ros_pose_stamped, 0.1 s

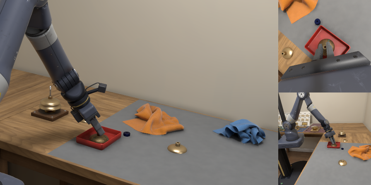R 542 -169 837, 35 -42 -84, -77 -63 0, 14. Base. Camera -688 -541 1403, 93 19 -31, 22 -97 8
pose: {position: {x: 0.5423, y: -0.1687, z: 0.8365}, orientation: {x: 0.866, y: -0.411, z: 0.257, w: 0.121}}
gripper: {position: 0.0142}
base: {forward: 0.0000, left: 0.0000, turn_left: 0.000}

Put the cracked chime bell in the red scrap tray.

pose: {position: {x: 0.5415, y: -0.1690, z: 0.8360}, orientation: {x: 0.868, y: -0.407, z: 0.258, w: 0.120}}
gripper: {position: 0.0402}
base: {forward: 0.0002, left: 0.0000, turn_left: 0.000}
